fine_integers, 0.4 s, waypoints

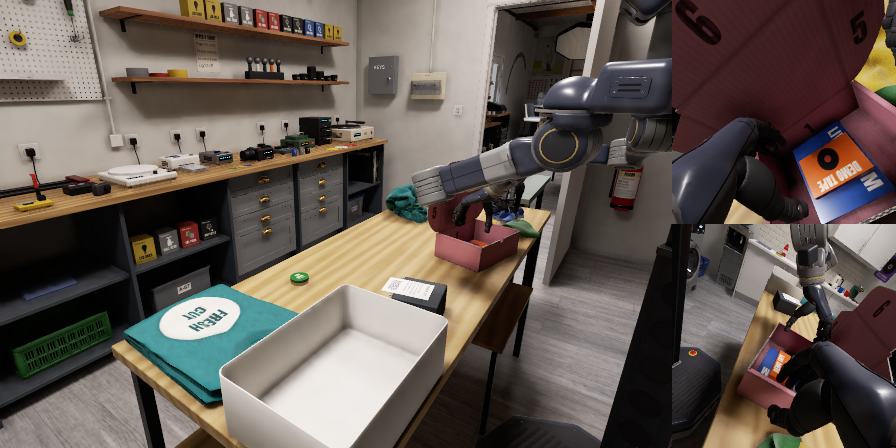R 443 -224 937, -21 20 -96, -14 96 23, 30, tips 15 24 125, 21 69 126, 4 69 126, -12 70 122, -28 72 109. L 436 -12 920, 0 0 -100, -99 -12 0, 75, tips 16 -1 125, 21 -91 125, 4 -91 125, -13 -93 122, -28 -93 108. Base. Camera -311 983 1336, 80 -50 -33, -53 -85 -1
44280,-22358,93705,2445,-29213,-3181,2990,1523,2429,12451,2141,6904,12576,381,6932,12561,-1233,6955,12161,-2759,7170,10945,43571,-1167,91968,-23515,20785,-59,7495,1551,-137,12454,2105,-9123,12519,395,-9142,12529,-1258,-9254,12195,-2791,-9289,10792,0,0,0

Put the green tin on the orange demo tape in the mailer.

44296,-22275,93698,2445,-29215,-3152,3015,1547,2447,12468,2056,6934,12605,384,6940,12558,-1230,6891,12159,-2808,7167,10944,41927,13998,92192,-23867,20429,18,7086,1534,-346,12457,2101,-9020,12517,394,-9017,12527,-1261,-9122,12196,-2796,-9285,10797,1,2,-1
